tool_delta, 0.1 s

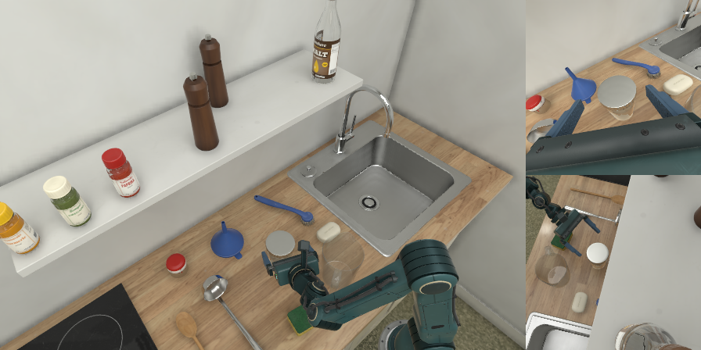R 31 866 500, -27 49 83, 95 1 30, 110. Camera 1022, -3 74 68, 100 4 0

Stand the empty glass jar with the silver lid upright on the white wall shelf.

R500500501500500498500
